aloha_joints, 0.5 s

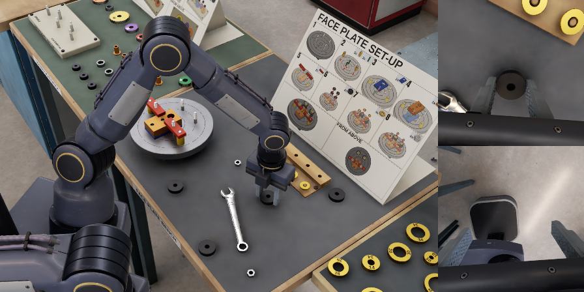R joints -5 8 16 86 -21 94 21, 399 -199 310, 0 0 -100, 0 -100 0, 110. L joints 3 31 -26 98 -8 45 57, 447 382 20, 0 0 -100, 97 -24 0, 39. Torso joints 507. Base. Camera 650 -456 1046, -26 66 -70, 93 36 -1
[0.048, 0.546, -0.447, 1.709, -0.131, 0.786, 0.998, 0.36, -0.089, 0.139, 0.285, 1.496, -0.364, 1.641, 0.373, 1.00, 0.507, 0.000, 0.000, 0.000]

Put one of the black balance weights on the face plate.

[0.072, 0.283, -0.513, 1.817, -0.204, 0.896, 0.891, 0.27, -0.089, 0.139, 0.285, 1.496, -0.364, 1.641, 0.373, 1.00, 0.507, 0.000, 0.000, -0.001]
